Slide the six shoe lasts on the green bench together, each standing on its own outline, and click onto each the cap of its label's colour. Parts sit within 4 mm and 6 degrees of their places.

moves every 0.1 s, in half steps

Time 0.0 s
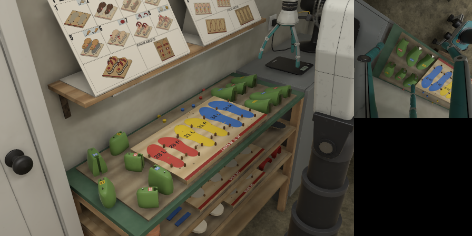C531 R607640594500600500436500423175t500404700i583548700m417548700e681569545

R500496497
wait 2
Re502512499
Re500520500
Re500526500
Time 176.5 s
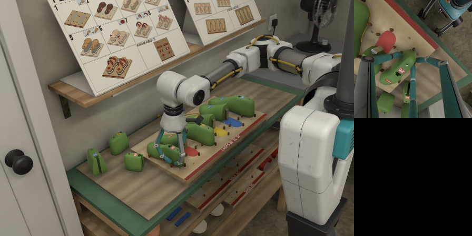C531 R488682478497600504448502415036t500455699i509508698m487508698e569604522

Rt500490500i518509501m481510501
Rt500485500i527514501m475514501
Rt500490500i524512501m480512501
Rt500497501
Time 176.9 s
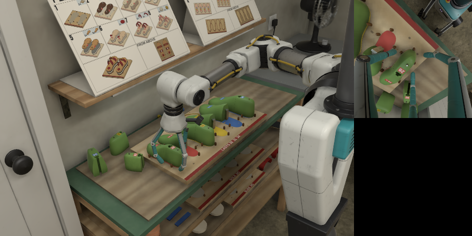C531 R488682478497600504448502415082t500441699i535521699m463521699e569604522

Rt500503500
Rt500504500i502501500
Rt500504500
Rt500504500
Rt500504500
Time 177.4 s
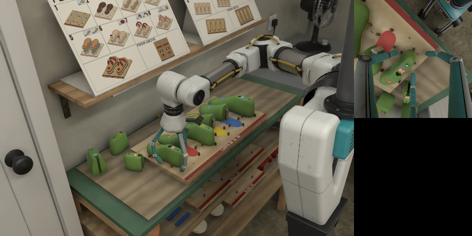C531 R488682478497600504448502415086t500445699i541523699m459524699e569604522

Rt500504500
Rt500504500
Rt500504500
hold
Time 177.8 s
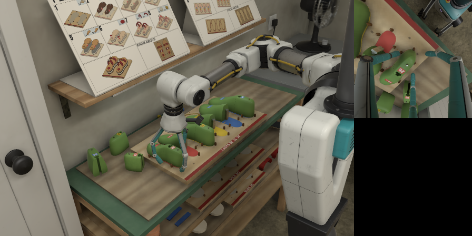C531 R488682478497600504448502415082t500452699i541523699m459524699e569604522

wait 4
R500494497
R500486497
R499470498
R500454500501498502500
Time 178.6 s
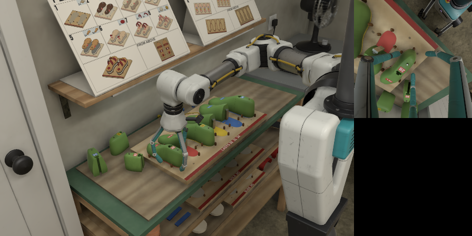C531 R488680478497600504448502415082t500452699i541523699m459524699e569604522

R498436507501494504500
R495426515502488509500e522458510
R478434521503482513500
R459450519506476516500
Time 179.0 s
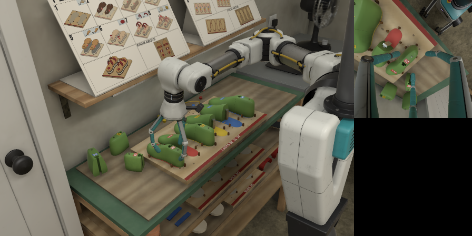C531 R487671480493600505451501413082t500452699i541523699m459524699e571598523

R429478506506472519500
R403498491506470519500
R388512483507470520500
R384520484507470520500
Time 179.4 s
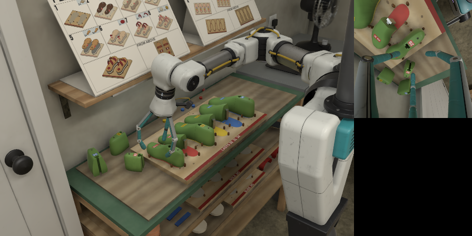C531 R473668480482598506467499406082t500452699i541523699m459524699e566598521

R396524489507474518500
R415524493507480515500
R442520497505486512500
R466516497
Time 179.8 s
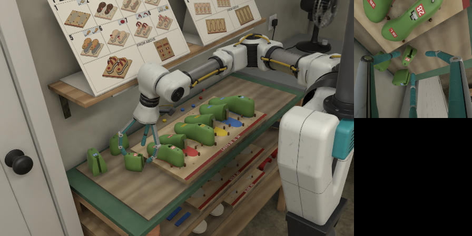C531 R457672479473596506479500402082t500452699i541523699m459524699e558602518

hold
hold
hold
hold
R499504498
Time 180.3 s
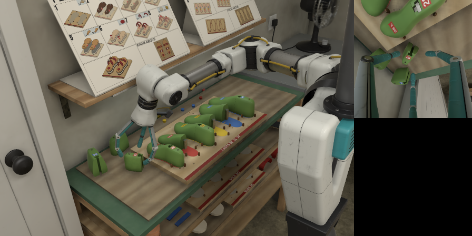C531 R455673479471596506481500402082t500452699i541523699m459524699e558603517

R496510498
R492524499
R487536500
R486546502e491520492
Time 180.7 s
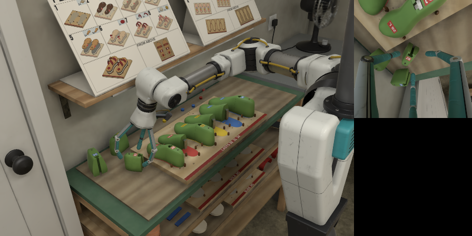C531 R454677480471596506481500402082t500452699i541523699m459524699e557605517

R486550502
R486546502
R489540499
R492528499
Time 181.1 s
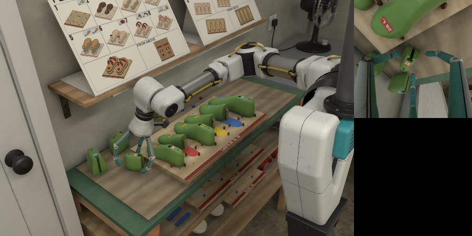C531 R452684480471596506481500402082t500452699i541523699m459524699e555608515

R494516500
R497506497
hold
R500500497
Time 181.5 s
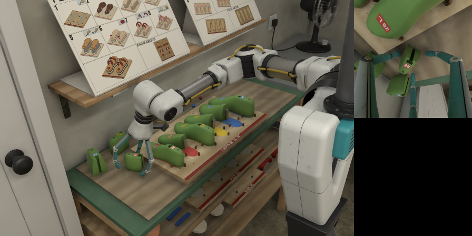C531 R451687480471596506481500402082t500452699i541523699m459524699e555610515

Rt500503500i498499500m502499500
Rt500505500i496498500m504497500
Rt500505500
Rt500505500i496498500m504498500
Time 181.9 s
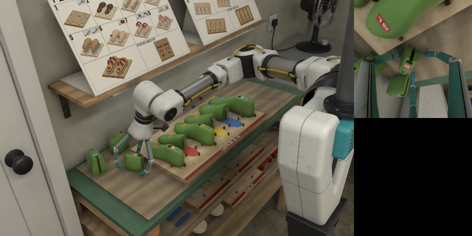C531 R451687480471596506481500402074t500457699i538522699m462521699e555610515

Rt500505500i496498500m504498500
Rt500505500i496498500m504498500
Rt500499500i496498500m504498500
Ri496497500m504498500
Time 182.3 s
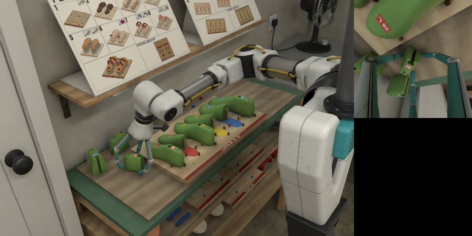C531 R451687480471596506481500402065t500461700i534520699m467519699e555610515

Ri496497500m504498500
Ri496497500m504498500
Ri496498500m504498500
Ri496498500m504498500
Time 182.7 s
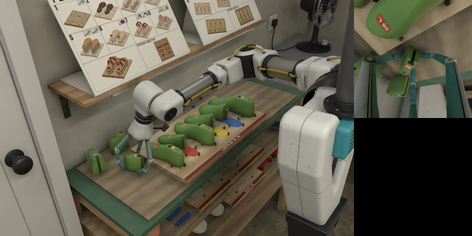C531 R451687480471596506481500402058t500458699i528516699m472517699e555610515

Ri496498500m504498500
Ri496498500m504497500
Ri496498500m504497500
Ri496497500m504498500
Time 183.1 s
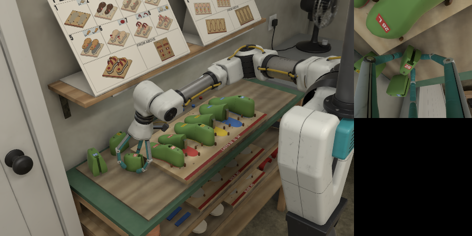C531 R451687480471596506481500402051t500458699i524514699m477513699e555610515

Ri496497500m504498500
Ri496497500m504498500
Ri496497500m504498500
Ri496497500m504498500
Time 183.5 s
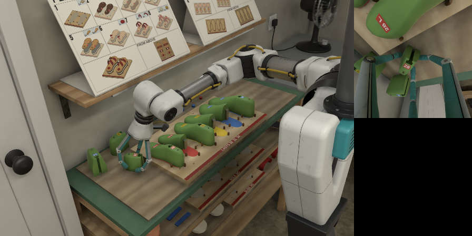C531 R451687480471596506481500402045t500458699i520512700m481511699e555610515

Ri496497500m504498500
Ri500499500m503498500
Rm503498500
Rm503498500
Rm503498501
Rm504498500
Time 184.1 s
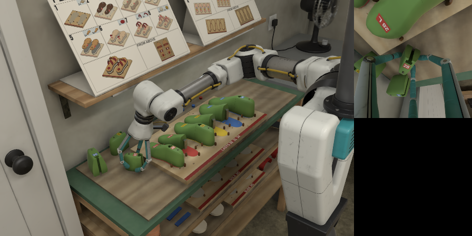C531 R451687480471596506481500402041t500458700i519511700m486508700e555610515

Rt500504499i494497498m504497498
Rt500511498i486492495m511493495
Rt500518497i480488493m517489492
Rt500518497i485489494m516488492
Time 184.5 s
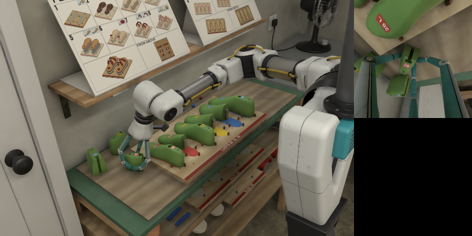C531 R451687480471596506481500402029t500459699i509509697m493508698e555610515

Rt500520496i490489496m514486493
Ri494488496m510486494
Rt500518497i494487497m509485495
Rm508484495
Ri495486497
Rt500519497m507483494
hold
R500494497i497487497
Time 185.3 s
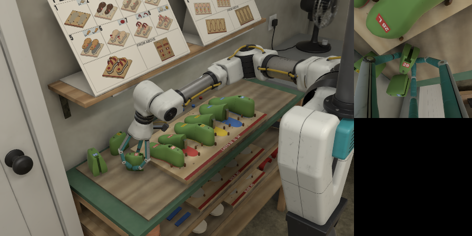C531 R451687480471596506481500402028t500459699i508508697m494506697e555610515

R500490497m506483495
R500480497
R500470497i498487497m505483495
R500464497
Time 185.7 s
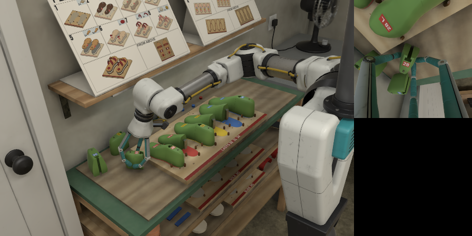C531 R451684480471596506481500402028t500458699i509507698m495506697e555609515

R500462497
R500468497i498487497m504484495
R500476497
hold
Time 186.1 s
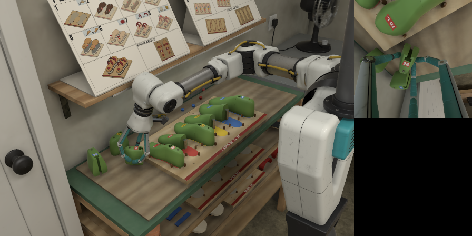C531 R451680480471596506481500402028t500458699i510506698m495505697e555606515

hold
hold
hold
R503496492502494499500
R510494487502488499500
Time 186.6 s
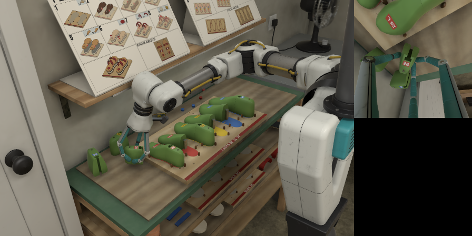C531 R452679480471596505482500402028t500458699i510506698m495505697e555606515

R520494475500476497500
R530494464499464496500
R539496453500450494500
R546498445500442494500e520488512
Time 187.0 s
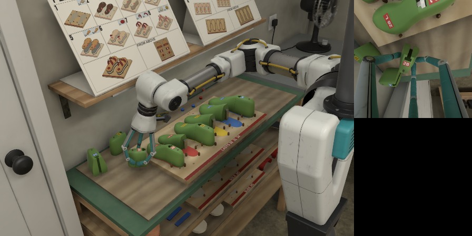C531 R455679475472596501498500400028t500458699i510506698m495505697e557605517

R550502439500436494500
R552506437499436496500
R550508439497436497500
R547510444496440498500
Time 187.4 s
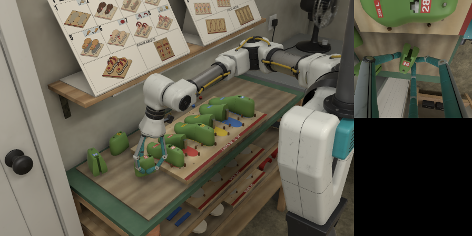C531 R464680466476597492533500406028t500458699i510506698m495505697e560604518

R539516453497450500500
R530522464497462500500
R519528476
R510528487500488500500
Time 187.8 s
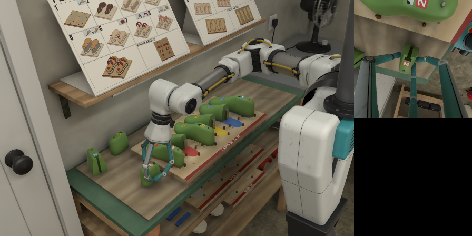C531 R470684459479597484555498416028t500458699i510506698m495505697e562606519

R503522495
R500514497t500516497i498493498m504492497
R500506497t500505499i500497499m501496499
Rt500499500i501500500m499500500
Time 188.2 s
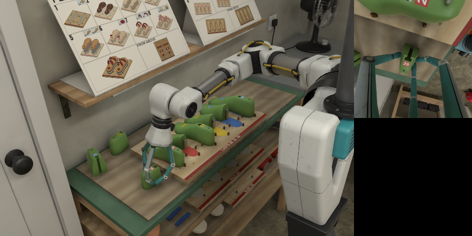C531 R470687459479597484556499417029t500457699i510507698m495506697e562608519

Rt500498500i501500500m498500500
Rt500498500i502501500m498500500
Rt500498500i502501500m497501500
Rt500495500i507504500m492503500
Rt500490500i517509501m481509501
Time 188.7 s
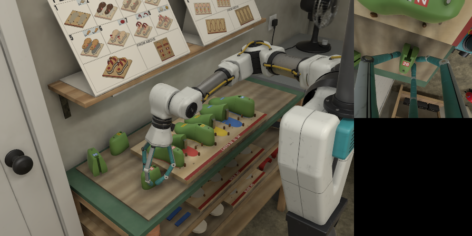C531 R470687459479597484556499417037t500453699i513509698m491508698e562608519

Rt500486501i526514502m473514502
Rt500490500i522512501m474514501
Rt500496500m483509501
Rt500502500i505503500
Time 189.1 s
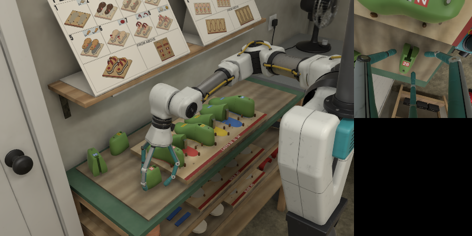C531 R470687459479597484556499417085t500440700i538522699m464522699e562608519

Rt500504500
Rt500505500
Rt500504500
Rt500504500
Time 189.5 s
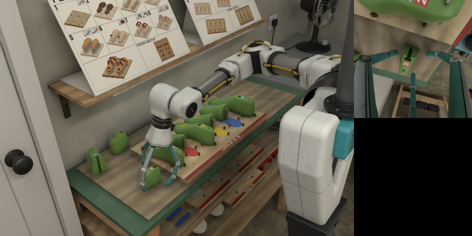C531 R470687459479597484556499417086t500445700i541524700m459524700e562608519

Rt500504500
Rt500505500
Rt500505500
hold
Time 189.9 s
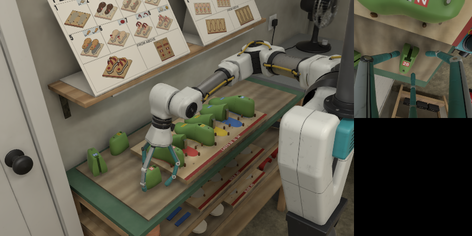C531 R470687459479597484556499417082t500451700i541524700m459524700e562608519

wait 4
R500494497
R500486497
R499470498
R497454500500502500500
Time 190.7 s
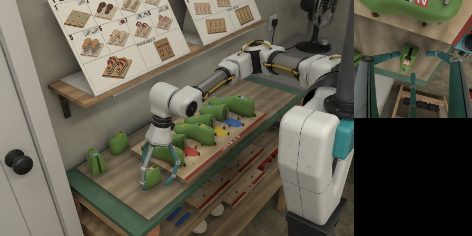C531 R470685459479597484556499417082t500452700i541524700m459524700e562607519

R492440506502508496500e490460501
R486436512502518493500e482454497
R482446516501532489500
R482462516498546486500
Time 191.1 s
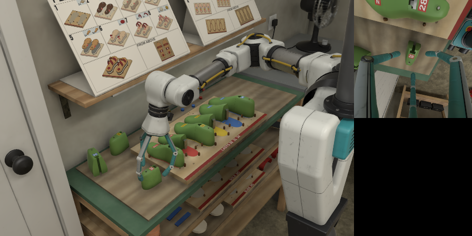C531 R468677460480597486551498414082t500452700i541524700m459524700e560601518

R485476510495558485500
R491486508494566484500
R496490501493570485500
R499492498492572488500
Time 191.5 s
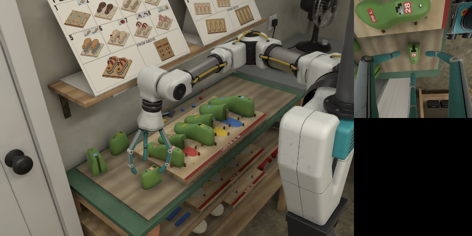C531 R466673463485598489517492402082t500452700i541524700m459524700e556599517

R499494498494572490500
R502494499494572490500e495496497
R500494500494572490500
R499492498494572490500
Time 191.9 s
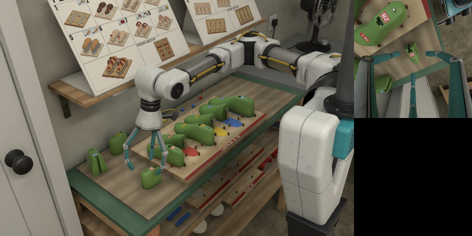C531 R467673463487599491476488404082t500452700i541524700m459524700e555599516

R499494498494572490500
R499494498494572490500
R499494498495572491500
R500494497495572491500e492496497
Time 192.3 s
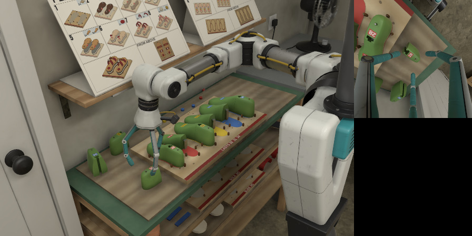C531 R466672463489599492440487421082t500452700i541524700m459524700e553599515

R502494499495572491500
R500494500497572490500
R500492500498574491500
R499492498498574491500
